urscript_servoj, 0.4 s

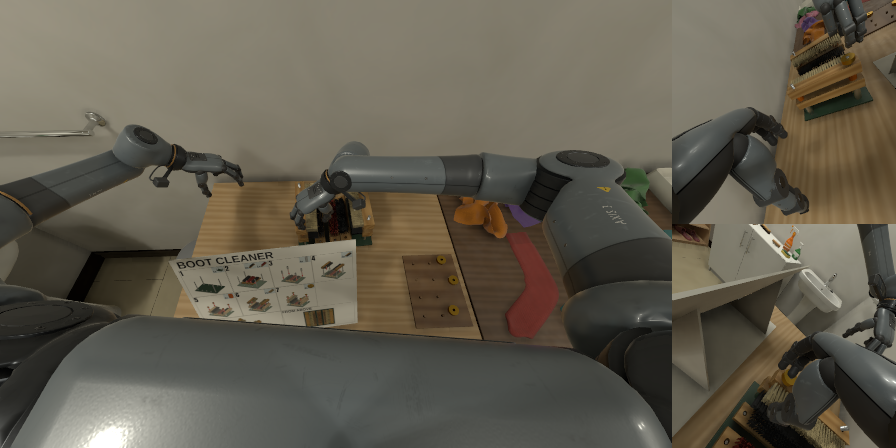R joints 68 37 -82 103 93 -46 -35, 443 90 184, 1 0 -100, -28 96 -1, 48, tips 15 16 123, 27 81 125, 6 79 125, -13 42 61. L joints 29 80 -54 75 -49 48 101, 542 382 191, 0 -1 -100, -58 82 0, 82, tips 17 2 124, 28 -96 125, 6 -96 125, -13 -41 66. Torso joints 784. Base. Head 4 60. Camera 117 6 742, 50 3 -87, 7 -100 0
servoj([1.1796, 0.6383, -1.4302, 1.8005, 1.6156, -0.7981, -0.6168]) # right
rq_move(128) # right
set_thumb([0.015, 0.016, 0.123]) # right
set_index([0.027, 0.081, 0.125]) # right
set_middle([0.006, 0.079, 0.125]) # right
set_ring([-0.013, 0.042, 0.061]) # right
servoj([0.5119, 1.3879, -0.9357, 1.3103, -0.8588, 0.8411, 1.7692]) # left
rq_move(38) # left
set_thumb([0.017, 0.002, 0.124]) # left
set_index([0.028, -0.096, 0.125]) # left
set_middle([0.006, -0.096, 0.125]) # left
set_ring([-0.013, -0.041, 0.066]) # left
set_torso([0.784])
set_base([0.000, 0.000, 0.0000])
set_head([0.0696, 1.0476])

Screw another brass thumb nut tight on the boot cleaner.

servoj([1.0889, 0.9368, -1.4870, 2.0310, 1.5436, -0.6824, -0.5757]) # right
rq_move(96) # right
set_thumb([0.016, 0.009, 0.123]) # right
set_index([0.027, 0.085, 0.124]) # right
set_middle([0.006, 0.085, 0.124]) # right
set_ring([-0.013, 0.041, 0.066]) # right
servoj([0.5125, 1.3886, -0.9359, 1.3110, -0.8596, 0.8410, 1.7702]) # left
rq_move(36) # left
set_thumb([0.017, 0.003, 0.124]) # left
set_base([0.000, 0.000, -0.0004])
